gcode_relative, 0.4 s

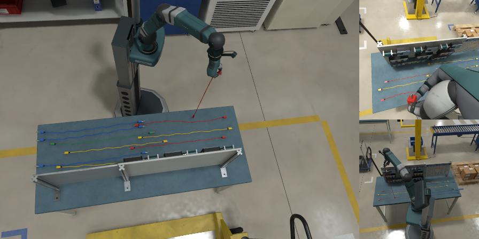R 509 -290 1627, 44 42 -79, -32 -75 -58, 1, tips 16 35 124, 16 57 125, 7 45 63. Base. Camera 320 -1088 2802, 3 38 -92, 98 19 11

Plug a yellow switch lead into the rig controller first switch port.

G91 G1 X44.1 Y-5.0 Z-1.6 A5.8 B-3.1 C-26.2 S0.0
